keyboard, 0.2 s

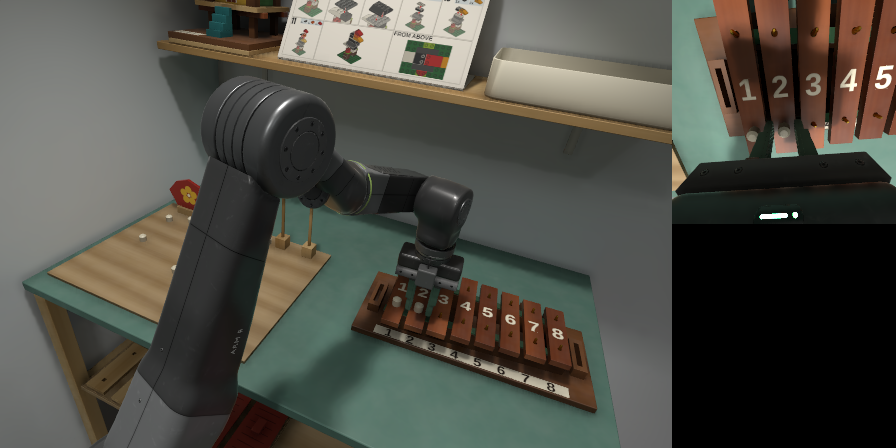R 208 524 592, 0 100 0, 93 0 -36, 29. Base. Camera 606, 5 51 86, 100 -9 0

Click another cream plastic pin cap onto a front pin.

> a2 r14 z3
